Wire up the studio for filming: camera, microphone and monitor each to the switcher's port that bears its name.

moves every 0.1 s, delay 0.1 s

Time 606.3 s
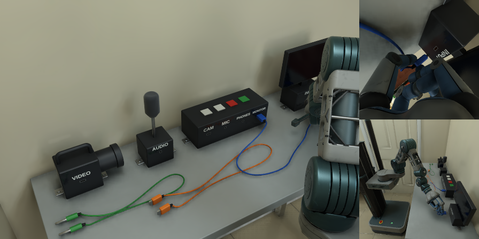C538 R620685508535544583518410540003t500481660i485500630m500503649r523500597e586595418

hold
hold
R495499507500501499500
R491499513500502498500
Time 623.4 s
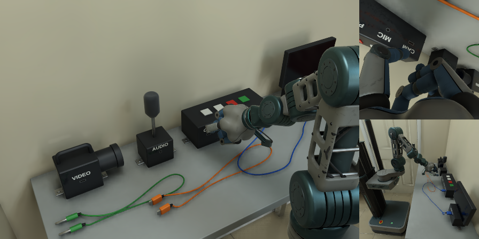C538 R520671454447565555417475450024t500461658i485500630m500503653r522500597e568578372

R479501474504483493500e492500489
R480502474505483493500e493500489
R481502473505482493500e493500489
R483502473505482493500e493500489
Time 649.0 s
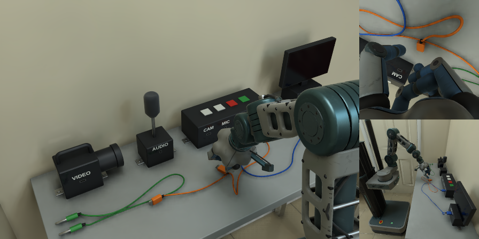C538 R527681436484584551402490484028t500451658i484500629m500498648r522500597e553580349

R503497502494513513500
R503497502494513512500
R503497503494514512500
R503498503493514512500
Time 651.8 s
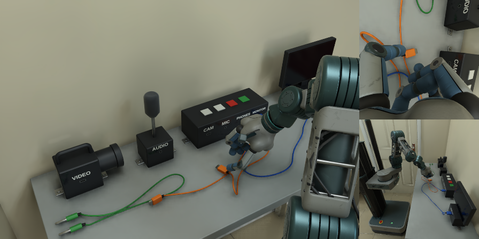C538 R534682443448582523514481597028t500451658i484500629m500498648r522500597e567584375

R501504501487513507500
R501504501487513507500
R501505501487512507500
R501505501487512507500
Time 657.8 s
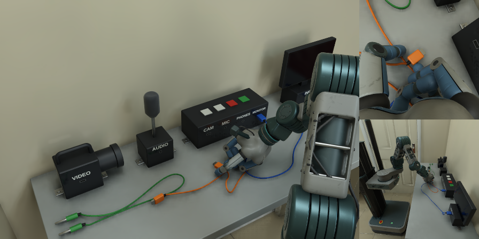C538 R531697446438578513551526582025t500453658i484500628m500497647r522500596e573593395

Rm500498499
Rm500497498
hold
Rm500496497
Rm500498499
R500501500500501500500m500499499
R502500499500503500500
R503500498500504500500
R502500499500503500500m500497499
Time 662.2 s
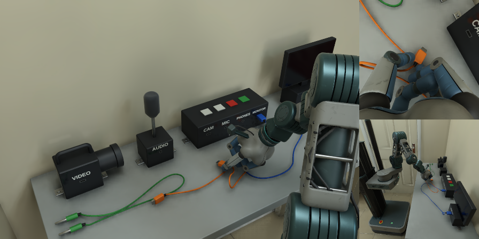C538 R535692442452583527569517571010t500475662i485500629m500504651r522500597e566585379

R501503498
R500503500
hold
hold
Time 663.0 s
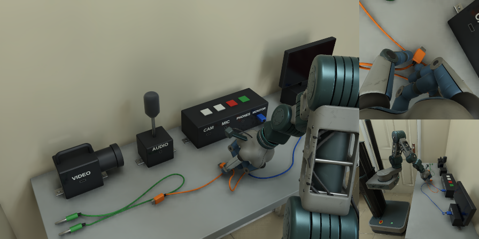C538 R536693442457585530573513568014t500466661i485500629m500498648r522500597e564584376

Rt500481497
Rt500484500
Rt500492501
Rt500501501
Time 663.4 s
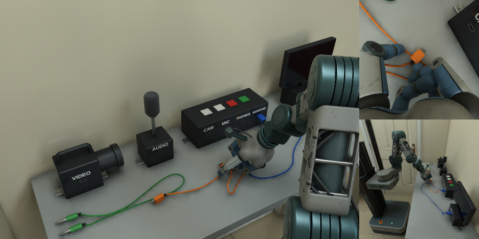C538 R536693442457585530573513568031t500447657i484500629m500497648r522500597e564584376

Rt500503500
Rt500502500
hold
Rt500501500
hold
R501501501500500502500
R503503502500499505500
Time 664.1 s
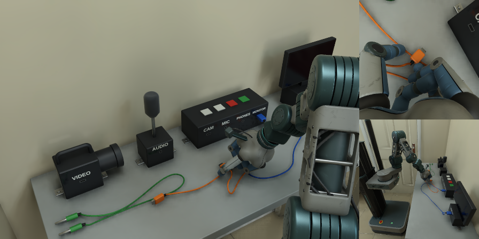C538 R536693442457585530573513568028t500450658i484500629m500497648r522500597e564584376

R505504503500499508500
R505504504500498510500e518510517
R503504504500499508500e514511513
R500505503500499504500e507508509
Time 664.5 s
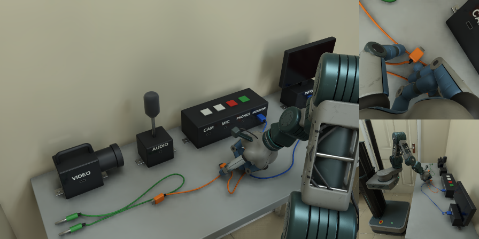C538 R537695443448580529570520569028t500450658i484500629m500497648r522500597e569587382

R497505502e502504508
R497505501e500502505
hold
R499501500
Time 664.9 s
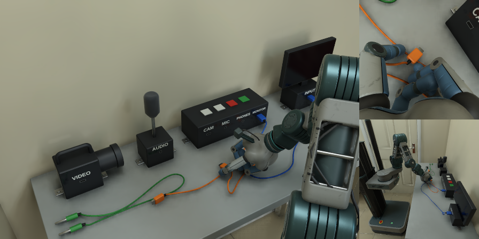C538 R536696444445579529568523569028t500450658i484500629m500497648r522500597e571589385

hold
hold
hold
Rt500512500m500494495
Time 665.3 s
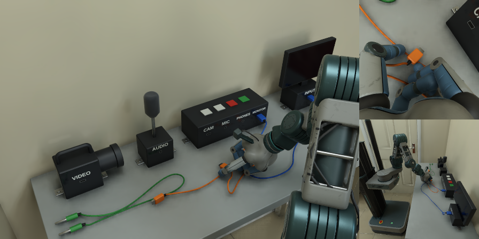C538 R536697444445579529568522569028t500450658i484500629m500497648r522500597e571589385

Rt500516504m500496496
Rt500520502m500497497
Rt500523498
Rt500528493
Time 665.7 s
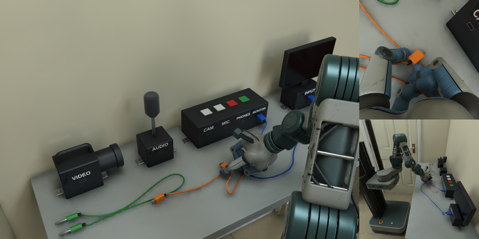C538 R536696443445578528568523570016t500463662i484500629m500498648r522500597e571589385

Rt500531490m500495496
R502503502500501499500t500533486m500489491
Rt500535483m500483487
Rt500536480m500482486
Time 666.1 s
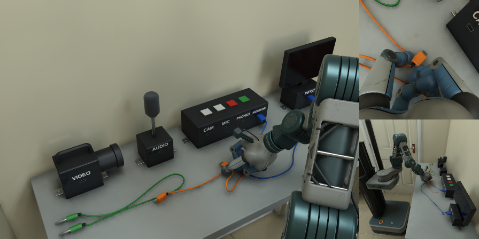C538 R535696443444578528568524569013t500472661i485500629m500504651r522500597e571589385

Rt500536480
hold
hold
hold
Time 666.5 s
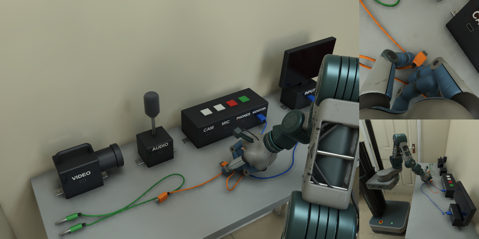C538 R535696443444578528568524569013t500474660i485500629m500506651r522500597e571589385

R503492502501501499500
R502480503503503500500
R498467505505505503500
R494464509507507504500
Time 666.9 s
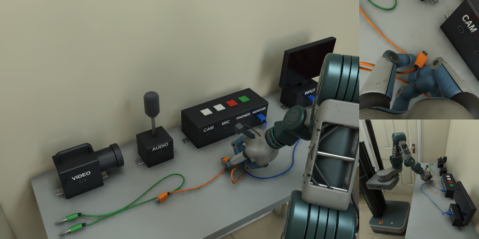C538 R536691444444577532570522568014t500479658i485500629m500512655r522500597e571587382

R490480520507508505500
R485498529507508505500
R486510528506507504500
R489511520505505503500
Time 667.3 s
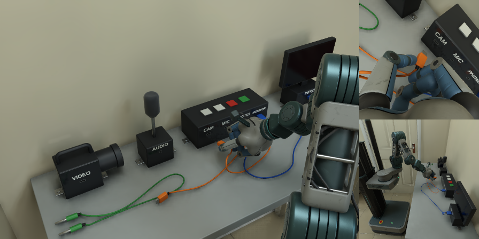C538 R531684454444569545576521562015t500481657i485500629m500514656r522500597e568585379

R494507510
R499503504502501501500
hold
hold
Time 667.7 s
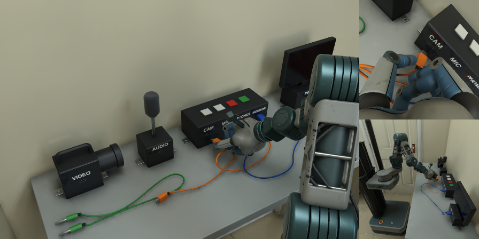C538 R529686458444566550577520560015t500481657i485500629m500515656r522500597e568588384

hold
R498500499501503498500
R496500499503507495500
R494500499505510492500
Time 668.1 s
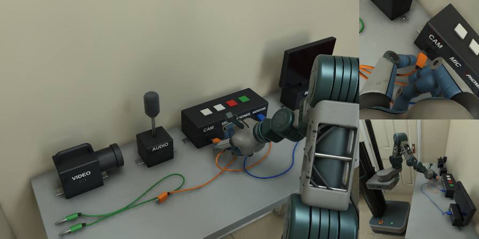C538 R529686457446567552579518558015t500481657i485500629m500515656r522500597e567588383

R493499499506512490500
R493498499506513490500
R493498499506512490500
R494499503505509493500
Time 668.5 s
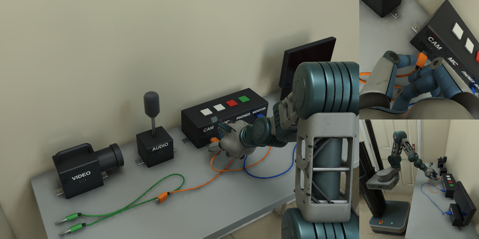C538 R526686458465568565589503545015t500481657i485500629m500515656r522500597e558585374

R495499506503506496500
R497499505
R499499502501501499500
hold
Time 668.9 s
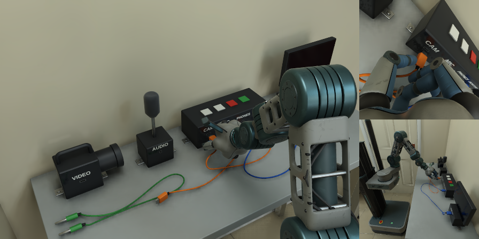C538 R525686459473567569592497539015t500481657i485500629m500515656r522500597e553586371

hold
hold
R498500503499501499500
R497500506
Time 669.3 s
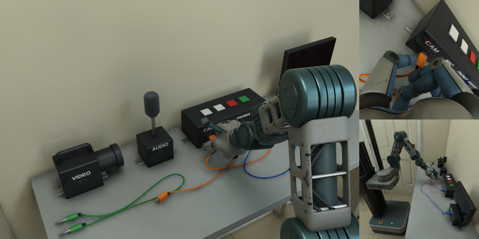C538 R525686459474567570592496539015t500481657i485500629m500515656r522500597e553586371

R497500506
R498500506499500500500
R497500506
R497499507
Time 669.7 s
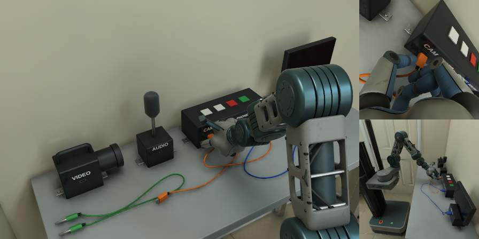C538 R524686462474568569592496538015t500481657i485500629m500515656r522500597e552586372

hold
R498499505
hold
hold
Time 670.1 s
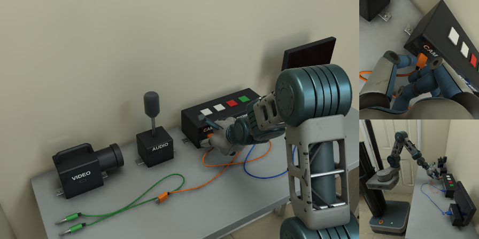C538 R524686462475568568592496538015t500482657i485500629m500515656r522500597e551586372

hold
R497499506
R497499507
R497498508
R497498508
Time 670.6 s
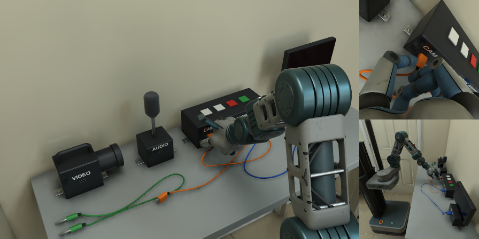C538 R524686462475569568592496538015t500482657i485500629m500516656r522500597e551586373

R496498508
R496498509
hold
hold
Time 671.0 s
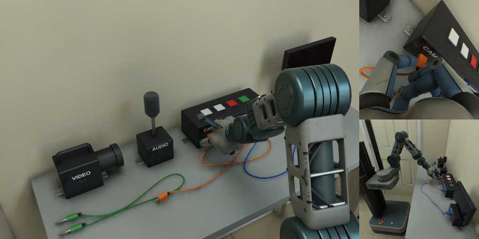C538 R523686463475569568592496538015t500483656i485500629m500516656r522500597e551587373

hold
R496498509
R496498510
R495498511
R495498512
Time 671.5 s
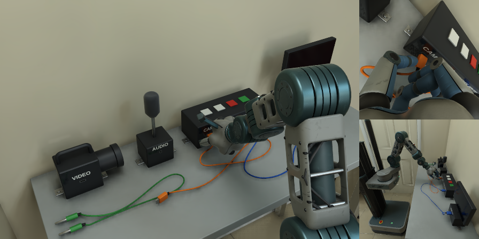C538 R523686463475569568592496538014t500483656i485500629m500517656r522500597e551587373

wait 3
R496497512
hold
R495496513
R495496514
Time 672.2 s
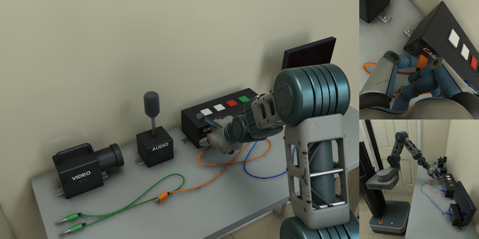C538 R523686463475569567592496538014t500484655i485500629m500517657r522500597e551587373

hold
hold
hold
hold
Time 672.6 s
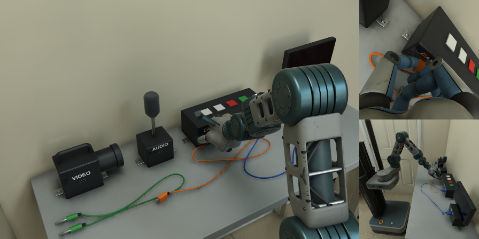C538 R521685465474568568592496539014t500486655i483500627m500519658r522500596e550587374

hold
hold
hold
hold
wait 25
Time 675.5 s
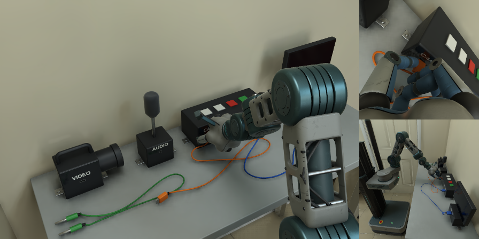C538 R521685465474568568592496539014t500486655i483500626m500519658r522500596e550587374

hold
hold
hold
hold
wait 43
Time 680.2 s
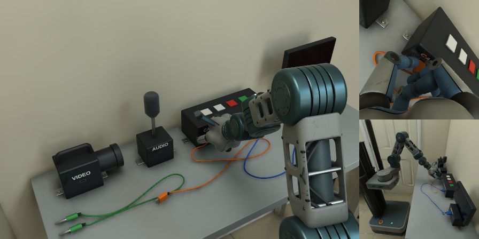C538 R521685465474568568592496539014t500486654i483500626m500519658r522500596e550587374

hold
hold
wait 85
R503501506506498503500
R504502505510496506500
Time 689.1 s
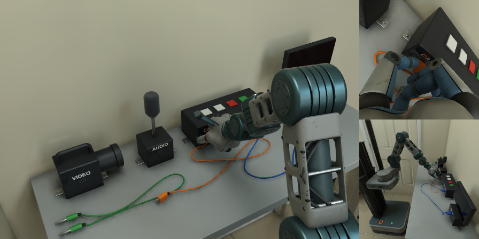C538 R521685465474568568592496539014t500487654i482500625m500520658r522500595e550587374

R504503505512495507500
R504502505512495507500e514512517
hold
R503499505504500502500i500500504
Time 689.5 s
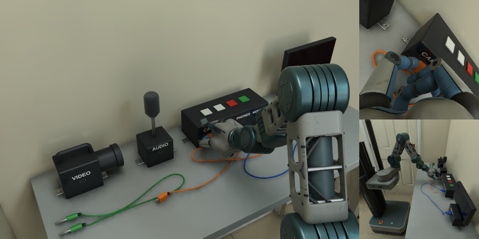C538 R521686465463556575589498545014t500487654i482500625m500520658r522500595e555590379

Ri501500505
Ri501500506
hold
Ri501500506
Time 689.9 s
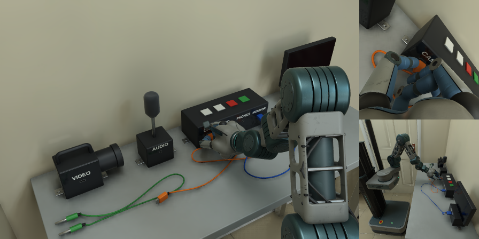C538 R521686465462553576589498546014t500487654i482500626m500520658r522500596e555591380

Ri502500507
hold
hold
Ri502500504
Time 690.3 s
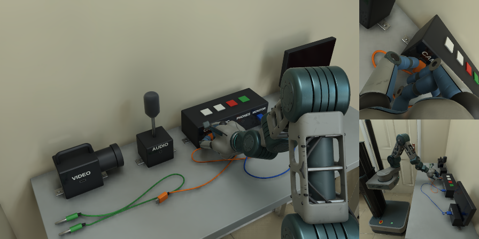C538 R521686465462553576589498546014t500487654i482500626m500520658r521500596e555591380

Ri508500511
Ri511500513
Ri513500515
Ri515500516
hold
Ri515500516
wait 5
R501498507
R500497508
R499496509
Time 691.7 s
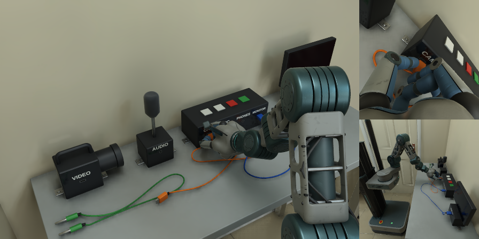C538 R521686465462553576589498546014t500487654i483500626m500520659r522500596e555591380

R498495510
hold
R499496510
hold
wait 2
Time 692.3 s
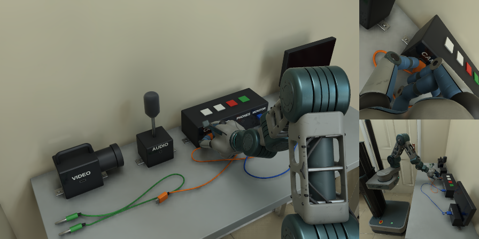C538 R521686465462554575589498546014t500487654i483500626m500520659r522500595e555591380

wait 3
R499496510
R498495511
R497494512
hold
R497494512
hold
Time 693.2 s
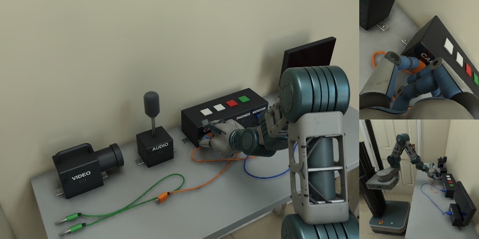C538 R521686466462554575589498546014t500487654i483500625m500520659r522500595e555591380

hold
hold
hold
hold
hold
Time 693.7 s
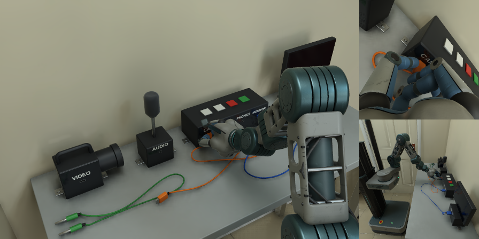C538 R520686466463554575589498545014t500487654i483500625m500520659r522500595e554591379

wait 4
R500497507
R500499505
R500500503
R501501501
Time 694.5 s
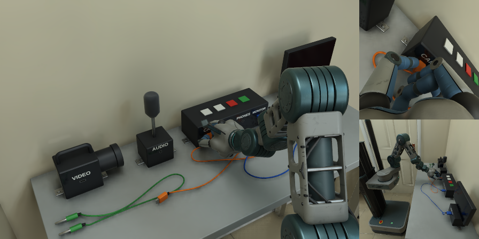C538 R520686466463554576589498545014t500487654i484500626m500520659r522500595e554591379

R501501500
R502501499
hold
hold
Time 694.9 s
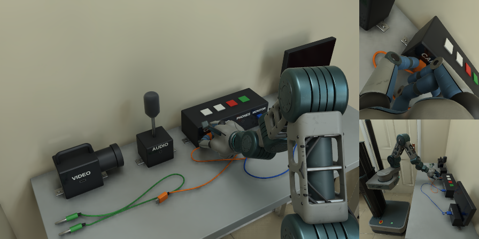C538 R521686465462552576589498545014t500487654i484500626m500520659r523500596e555591380

hold
R501500501
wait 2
Rt500489499i497500501m500507500
Rt500487496i496500502m500511500
Rt500487496i494500500m500509499
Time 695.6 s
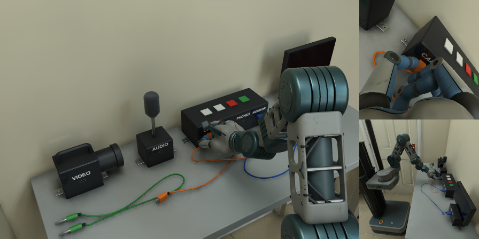C538 R521686465463553576589498545019t500484653i484500627m500522659r522500596e555591380

Rt500482499i497500500m500508500
R500501502t500479504i499500499m500500499
Rt500484506i500500499m500497500
Rt500491505
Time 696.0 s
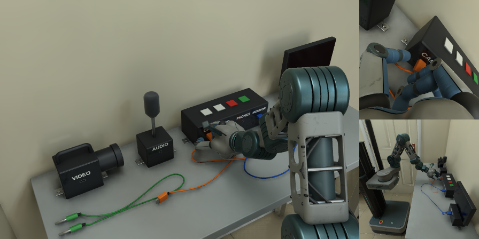C538 R521686465462552576589498545047t500464652i483500628m500530658r522500596e555591380

hold
Rm500499499
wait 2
R503493496
R506484490500499500500
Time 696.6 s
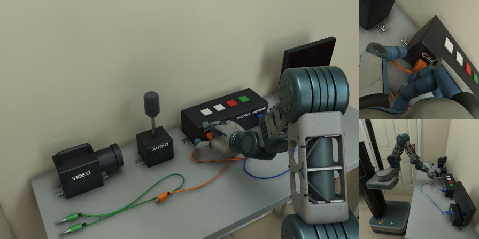C538 R521686465462552576589498545052t500455657i483500627m500526657r522500596e555591380

R505476485501497498500
R503475484502495495500
R499481486503491490500
R498489490504488487500
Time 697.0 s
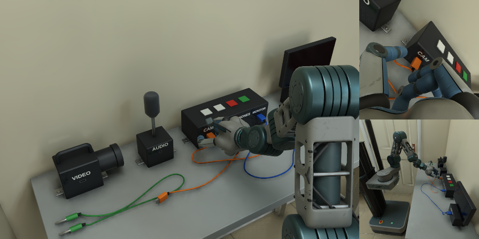C538 R523678460461553576587494548052t500455657i485500629m500526657r522500596e557585370

R496495493504487486500
R496497493505487486500
R495497492505486486500
R495497492505486486500
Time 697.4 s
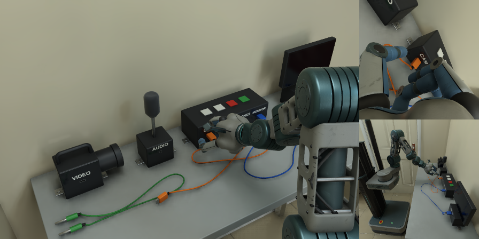C538 R521674456459556572574475562052t500455657i485500629m500526657r522500596e557583365

R496497492505486486500
R495497492505486487500
R495498492505486487500
R495499493506486487500
